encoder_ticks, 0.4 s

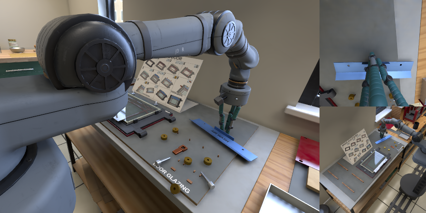R joints 2 3 74 42 -19 71 -54, 749 -57 29, 8 0 -100, 48 -88 4, 22. Torso joints 787. Base. Camera 125 -231 385, 67 61 -43, 69 -72 7
2076,2084,2885,2524,1831,2850,1436,22,787,0,0,2048

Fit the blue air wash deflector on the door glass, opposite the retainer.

2081,2077,2850,2532,1807,2919,1413,26,787,0,0,2048
